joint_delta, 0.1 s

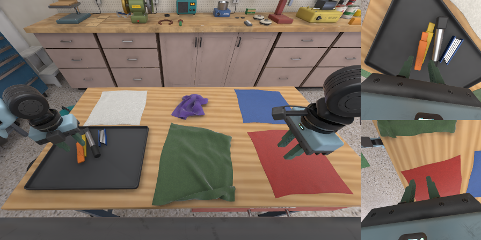R joints 93 69 -65 131 90 -101 -29, 367 -307 1003, 0 -1 -100, 100 -1 0, 29. L joints 89 71 -74 111 82 -88 67, 433 386 921, 0 0 -100, 46 -89 0, 39. Torso joints 450. Base. Head 0 49. Camera 166 0 1362, 66 0 -75, 0 -100 0

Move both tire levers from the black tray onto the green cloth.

L482497493495484521498500 B500500500
